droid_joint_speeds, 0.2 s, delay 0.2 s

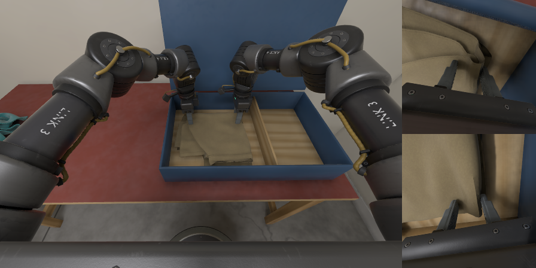R joints 99 5 -128 57 -65 30 54, 635 -168 51, -8 -1 -100, 100 1 -8, 44. L joints 98 -7 -131 49 -57 39 66, 633 47 49, -8 -8 -99, 100 2 -8, 44. Torso joints 697. Base. Head 0 52. Camera 126 0 578, 62 0 -79, 0 -100 0

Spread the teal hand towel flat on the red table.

[0.13, 0.06, 0.08, 0.13, -0.07, -0.03, 0.03, 0.58, 0.13, 0.03, 0.07, 0.08, -0.07, 0.00, 0.00, 0.57, 0.000, 0.000, 0.000, 0.00, 0.00, 0.00]
